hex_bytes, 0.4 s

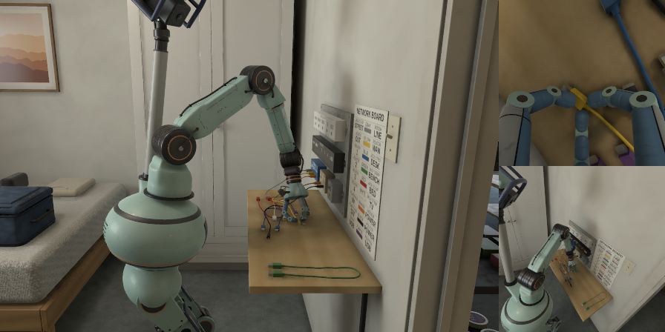R 200 537 1357, 14 91 -40, -28 42 86, 17, tips 0 -17 133, 14 8 133, -15 8 133. Base. Camera 1344, 0 23 97, 100 -1 0

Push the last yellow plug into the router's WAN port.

7FE825807800800800ED280081F8007FF7FE7F97FB7FE7F9800800800
